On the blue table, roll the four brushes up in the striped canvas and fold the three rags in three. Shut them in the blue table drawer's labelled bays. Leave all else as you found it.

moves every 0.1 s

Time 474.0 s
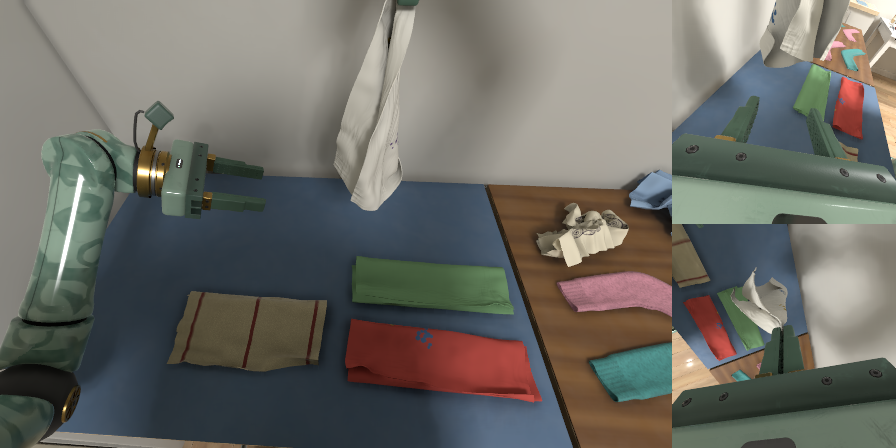C552 R520528343502597525508475596002e577504297 L475588335591537517518500402060e412603264 E500552

hold
hold
hold
hold
hold
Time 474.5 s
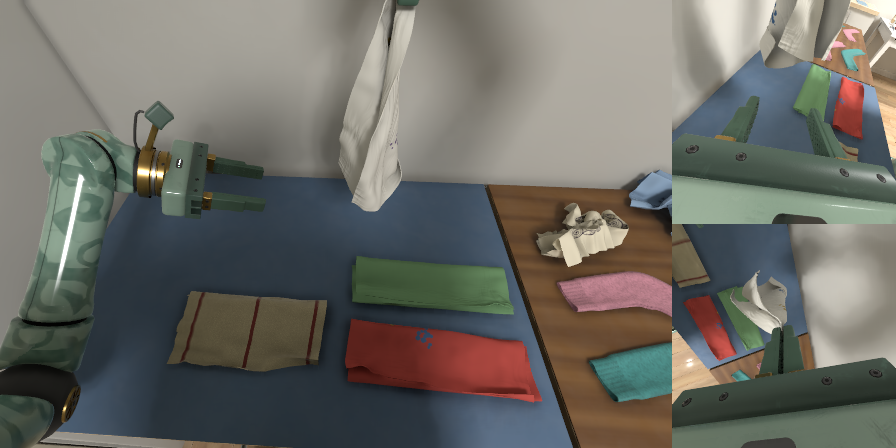C552 R520528343502597525508475596002e577504297 L475588335591537517518500402060e412603264 E500552

hold
hold
hold
hold
hold
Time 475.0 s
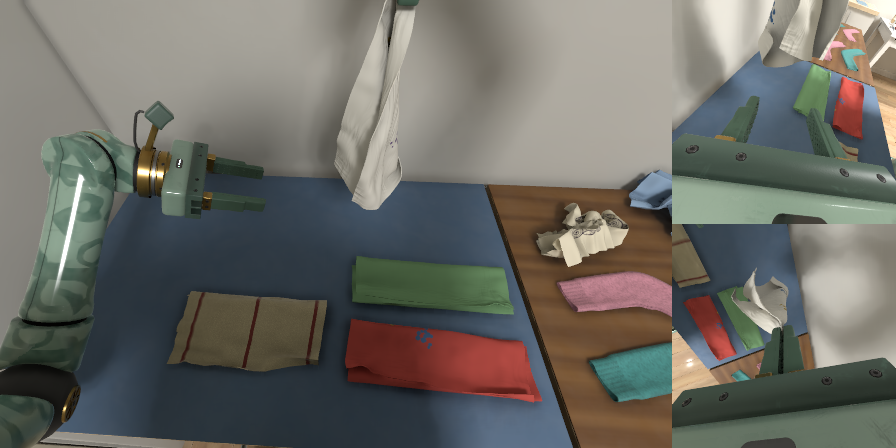C552 R520528343502597525508475596002e577504297 L475588335591537517518500402060e412603264 E500552

hold
hold
hold
hold
hold
R500499499500498500500 L502498499500501500484
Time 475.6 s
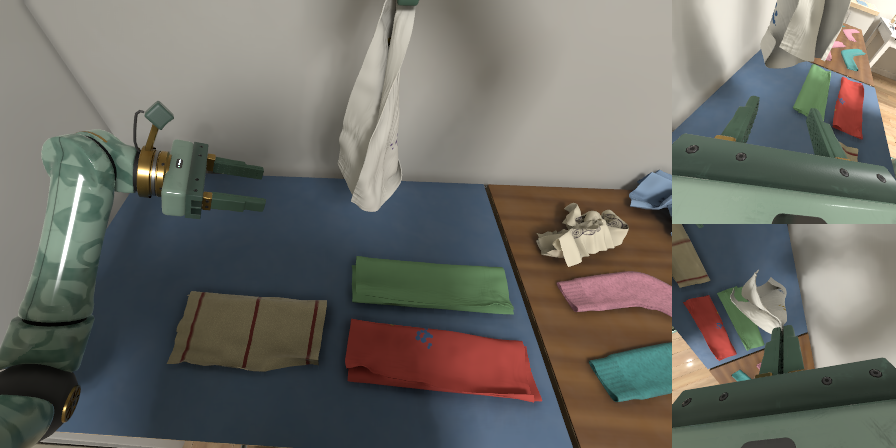C552 R520528343502597525508475596002e577504297 L475588335591537517518500402060e412603264 E500552

R500499499500495499500 L503497499
R500500499500493498500 L505496499500501500500
R500500499500491497500 L506495499500502500500
R500499499500490497500 L506494499500503500500
R500499499500490497500 L506494499500503500500
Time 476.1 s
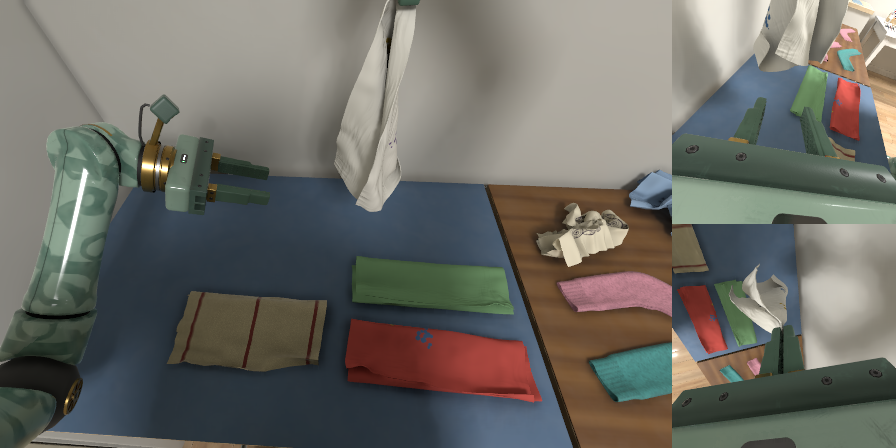C552 R520528343502597525494475597002e576505298 L477586335592537513514500401044e413602267 E500552

R500499499500490497500 L507494499500502500500
R500499499500490498500 L507495499500502500500
R500499499500490498500 L507494500500502500500
R501499500500490497500e502498498 L506494500500502500500
R500499499500490497500e501494497 L506494499500503500500
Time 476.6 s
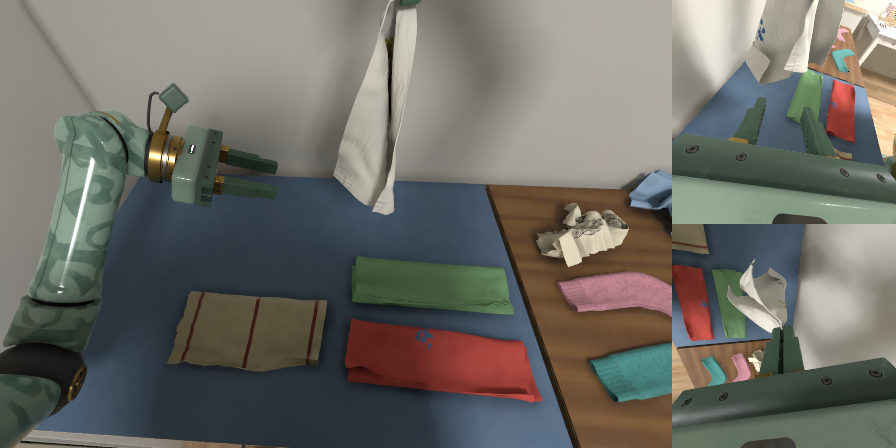C552 R520528343502597526475476594002e576505298 L481583335592538510511500401044e413600270 E500552

R500499499500490497500 L506494499500503500500
R500499499500489497500 L507494499500502500500
R500500499500489498500 L507495499500502500500
R500499499500490498500e501498499 L506495499500502500500
R500499499500490497500 L506494499500502500500
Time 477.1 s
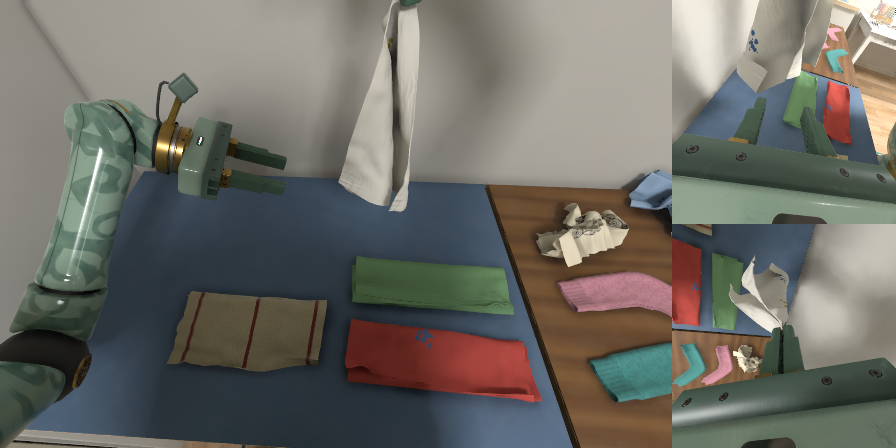C552 R520528343502597526456477587002e577505298 L484581335592538505506500400044e414598273 E500552

R500498499500490497500 L506494499500502500500
R500499499500490497500 L506494500500503500500
R500499499500490497500 L507494500500503500500
R500499499499490498500e500497499 L506494499500502500500
R500499499499492498500 L505495499
